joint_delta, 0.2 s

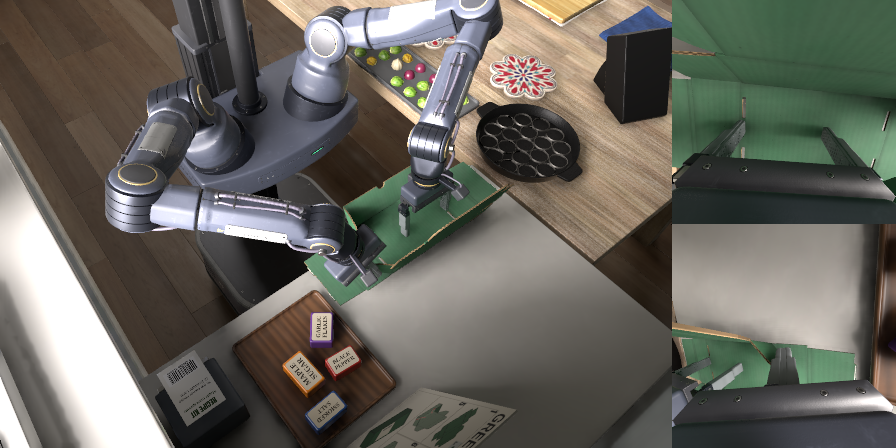R joints 29 61 57 92 -61 51 46, 546 -66 51, 16 42 -89, 2 -91 -42, 0. L joints 28 60 56 102 -80 69 62, 492 131 16, 12 0 -99, 0 -100 0, 110. Torso joints 431. Base. Camera 957 -467 1034, -46 34 -82, 61 79 -1

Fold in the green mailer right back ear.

R455498497517484494565500 L494508488500488499505501 T498 B500500500
